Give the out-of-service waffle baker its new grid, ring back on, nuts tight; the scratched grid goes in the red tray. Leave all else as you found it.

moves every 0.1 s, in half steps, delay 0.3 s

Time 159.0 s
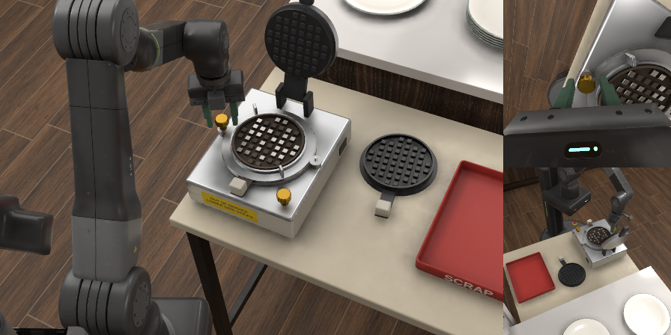C552 R461795509500600500600500503042e433673448

hold
R501498497500492500500
R501498497500454500500
R501498497500412500500
R501498497502394499500
R499498498502392499500
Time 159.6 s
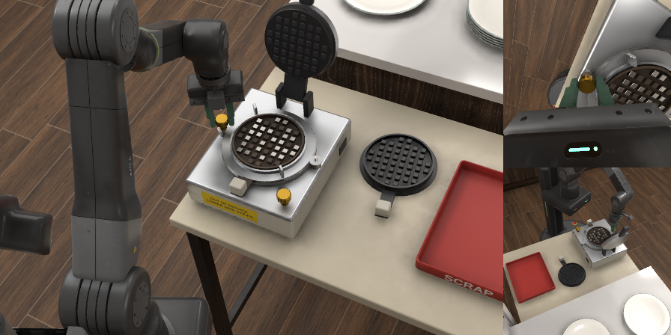C552 R461795509499600500600501505029e433673448

R499498498500390500500
R501498497500390500500
R501498497500392500500
R501498497500392500500
R501498497500392500500
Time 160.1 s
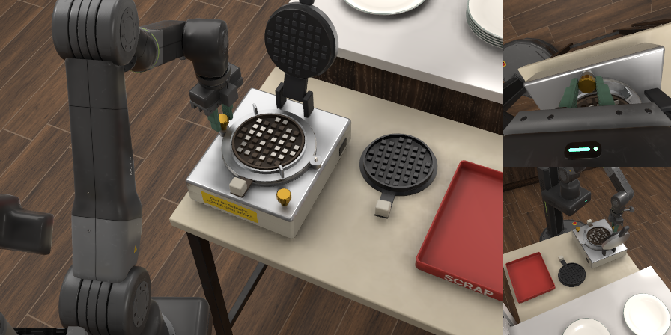C552 R461795509500600500554500584029e433673448

R501498497500392500500
R499498498500392500500
R499498498500392500500
R501498497501392502500
R501498497501392502500
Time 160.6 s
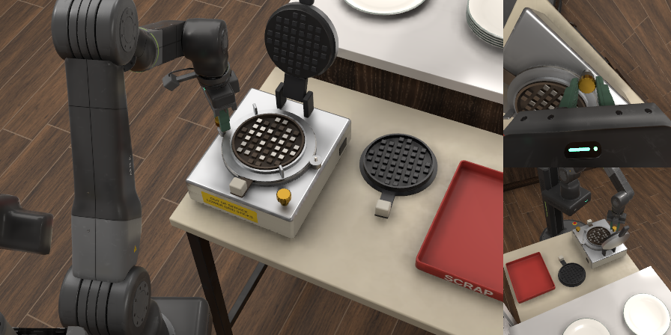C552 R461795509500600500446500584029e432673449

R501498497500392500500
R501498497501390502500
R501498497501390502500
R501498497500392500500
R501498497500392500500
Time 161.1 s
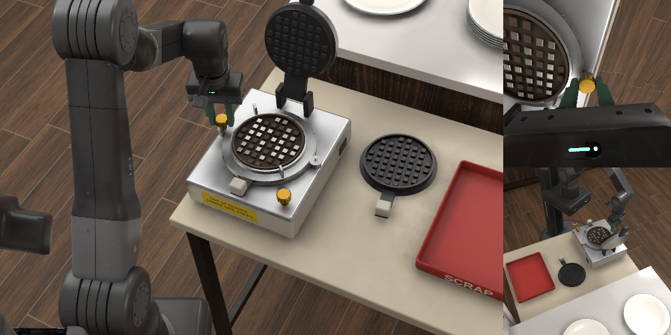C552 R461795510500600500400500506029e432673448

R501498497500392500500
R501498497500392500500
R501498497500392500500
R501498497500392500500
R501498497500392500500
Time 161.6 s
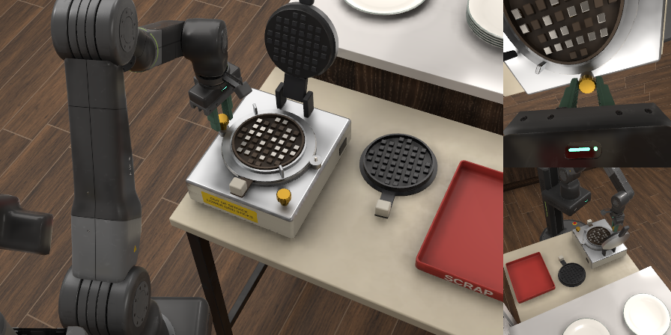C552 R461795509500600500454500411029e432673448

R501498497500392500500
R501498497500392500513
R501498497500392500500
R501498497500400500500
R501498497500438500500
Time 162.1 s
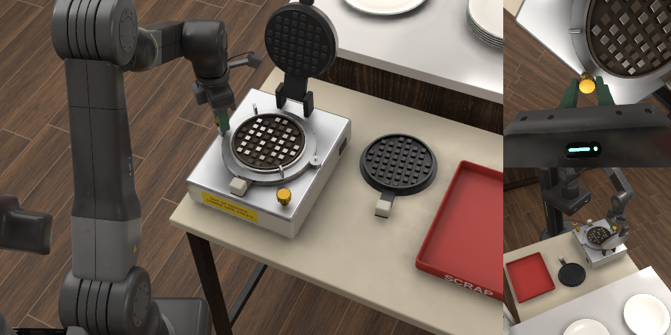C552 R461795509500600500553500415029e432673448

hold
hold
R498498501500500500500
hold
R499500498
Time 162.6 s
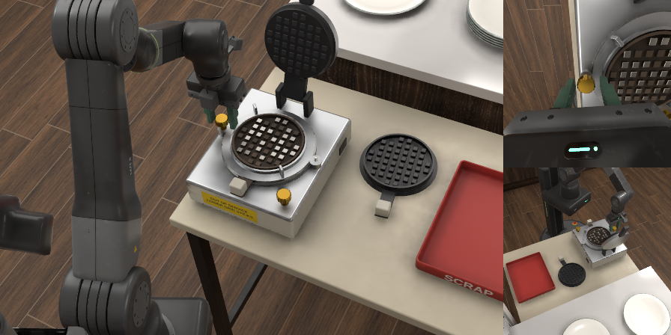C552 R462795509500600500591500459042e432673448

hold
hold
hold
R499498498500546500500
R499498498500592500500
R499498498500606500500
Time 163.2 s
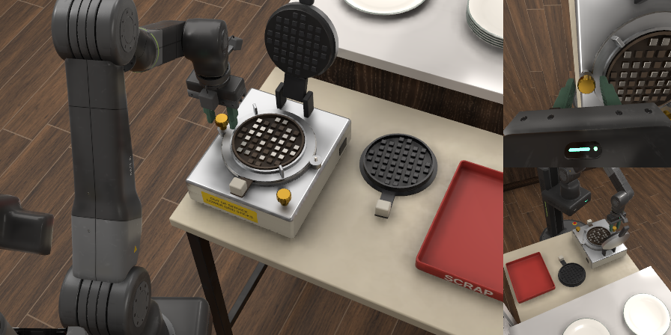C552 R461795509500600500591500459042e432673448

R499498498500608500500
R499498498500608500500
R499498498500608500500
R499500498500608500500
R499500498500608500500
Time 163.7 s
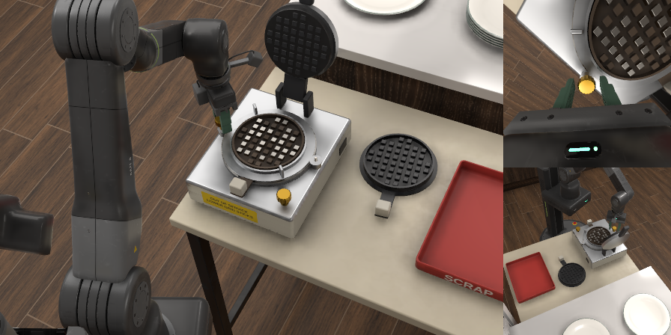C552 R461795509500600500518500402042e433673448

R499498498500608500500
R499498498500608500500
R499498498500608500500
R499500498500608500500
R497498499500608500500
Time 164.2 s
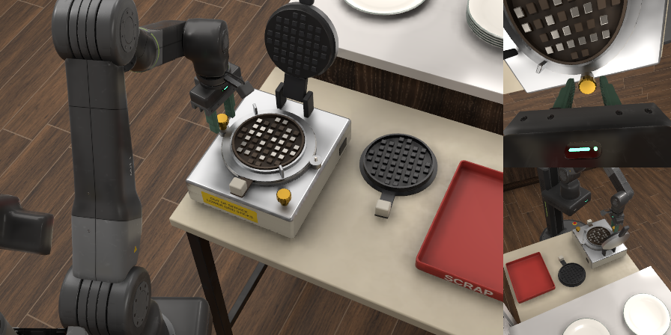C552 R461795509500600500424500435042e433673448

R497498499500608500500
R499498498500608500500
R499500498500608500500
R499500498500608500500
R499498498500608500500
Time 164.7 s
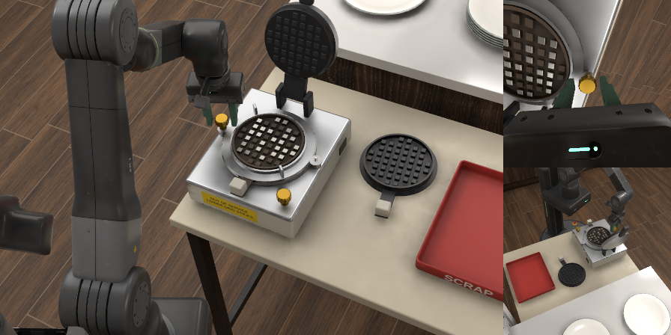C552 R461795509500600500406500533042e432673448

R499498498500608500500
R500498500500608500500
R500498500500608500500
R499498498500608500500
R499500498500608500500
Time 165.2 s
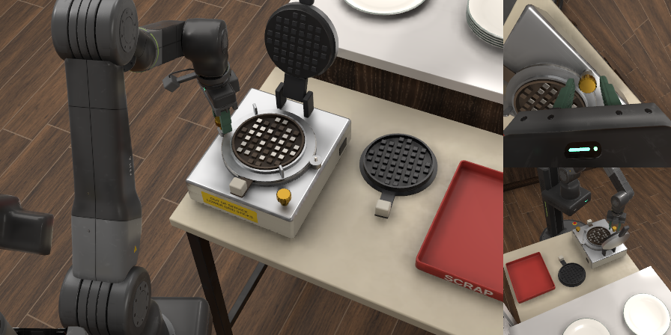C552 R461795509500600500481500598042e432673448

R499500498502608499500
R499498498502608499500
R499498498500608500473
R499498498500608500500
R499498498500600500500
